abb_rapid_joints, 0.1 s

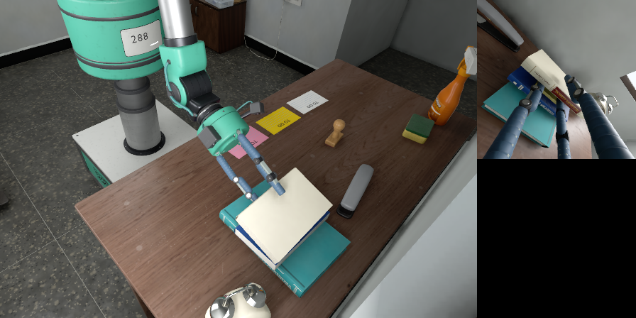R joints 14 26 54 84 -15 -51 94, 868 -151 98, 92 -3 -40, 40 -1 92, 50. Torso joints 151. Camera 1091 -500 606, -48 51 -71, 70 71 5
MoveAbsJ [14.2,25.7,54.2,83.9,-15.0,-50.9,94.2], vmax, fine, tool0;
g_MoveTo 49.7;
Set_torso [151.0];

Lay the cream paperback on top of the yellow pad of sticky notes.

MoveAbsJ [14.0,24.3,50.6,85.5,-17.1,-38.7,97.0], vmax, fine, tool0;
g_MoveTo 49.6;
